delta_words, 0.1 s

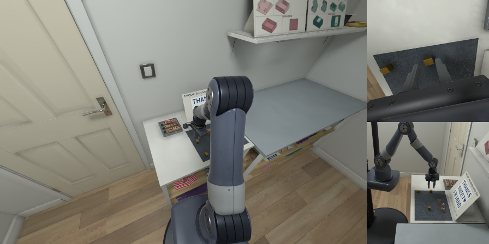R 92 643 500, 0 100 1, -51 -1 86, 34. Base. Camera 702, 0 70 71, 100 0 0

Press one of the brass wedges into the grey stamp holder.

R right 0 B500500500
